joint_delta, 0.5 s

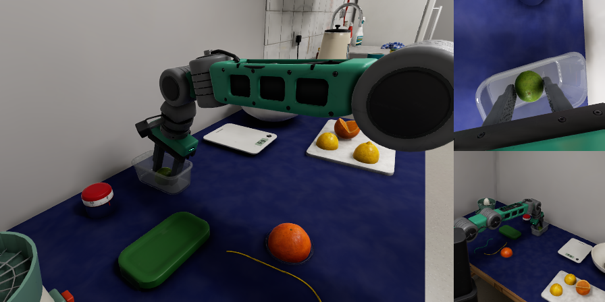R joints 71 78 -2 27 -6 56 -93, 335 -729 30, 17 -33 -93, 44 -82 37, 48. Torso joints 491. Camera 457 -169 388, -42 -77 -47, -87 49 -2

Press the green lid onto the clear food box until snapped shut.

R500479501510498509502510
